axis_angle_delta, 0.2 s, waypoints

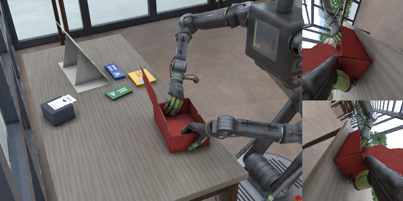R 491 -112 22, 53 11 -84, 13 97 21, 7, tips 13 40 123, 20 61 124, 4 63 124, -13 64 122, -28 67 109. L 523 133 17, 52 -15 -84, 8 99 -13, 6, tips 9 -32 124, 20 -53 122, 3 -52 125, -12 -60 121, -28 -57 109. Base. Camera 1036 1166 975, -28 -80 -54, -93 37 -7

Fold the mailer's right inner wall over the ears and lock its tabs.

right position: 0.0 0.0 -1.0; rotation: -0.85 -0.50 0.18 1.3; gripper: 0.0; thumb: 0.4 1.0 -0.4; index: 0.0 0.0 0.0; middle: 0.0 0.1 0.0; ring: 0.0 -0.1 0.0; little: 0.0 -0.1 0.0
left position: -0.5 -0.2 -2.0; rotation: -0.75 0.09 -0.65 1.7; gripper: 0.0; thumb: 0.7 -1.6 -0.4; index: 0.0 -0.1 0.0; middle: 0.0 0.3 -0.2; ring: 0.0 -0.1 0.0; little: 0.1 0.1 -0.1
base: 0.0 0.0 0.0
